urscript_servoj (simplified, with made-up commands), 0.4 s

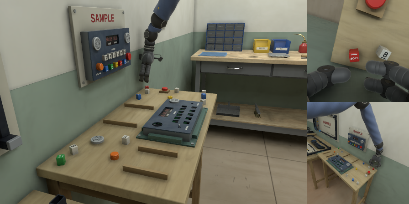R joints 23 115 -116 80 9 28 56, -41 -1105 58, 12 -11 -99, 88 48 5, 21, tips 0 -23 158, 15 21 160, -15 21 160. Torso joints 812. Base. Camera 1023 -329 404, -78 -53 -34, -55 83 -2
servoj([0.4085, 2.0050, -2.0210, 1.3899, 0.1606, 0.4801, 0.9720])
rq_move(219)
set_thumb([0.000, -0.023, 0.158])
set_index([0.015, 0.021, 0.160])
set_middle([-0.015, 0.021, 0.160])
set_torso([0.812])
set_base([0.000, 0.000, 0.0000])

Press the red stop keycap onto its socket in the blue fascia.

servoj([0.4120, 1.9711, -2.0570, 1.3654, 0.2041, 0.4509, 1.0182])
rq_move(218)
set_thumb([0.000, -0.023, 0.159])
set_index([0.015, 0.022, 0.160])
set_base([0.000, 0.000, -0.0006])
